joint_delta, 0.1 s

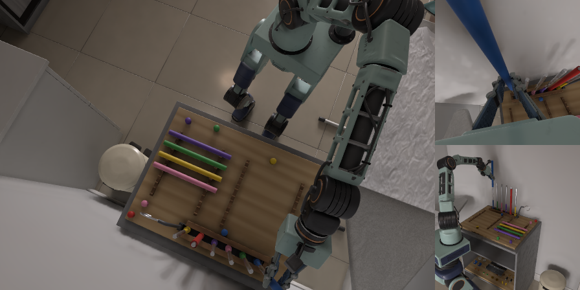R joints -59 38 -42 76 20 31 7, 696 353 363, 69 16 -70, 23 -97 0, 18. Torso joints 393. Base. Camera 647 159 1100, -17 -14 -97, -60 80 -1

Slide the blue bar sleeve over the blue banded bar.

R507520524546513432492496 B500500500
